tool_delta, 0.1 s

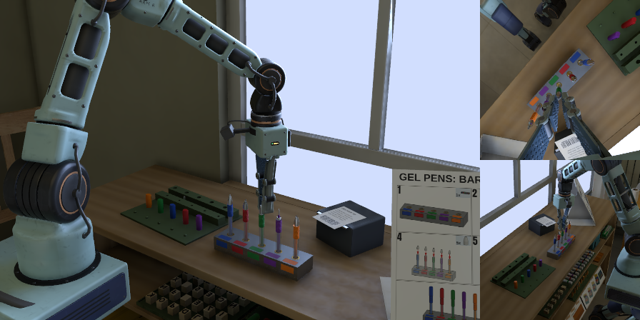R 51 504 1106, 0 100 0, -35 0 94, 10. Camera 644, 0 34 94, 100 1 0

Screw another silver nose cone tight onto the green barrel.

R500500500500500500515
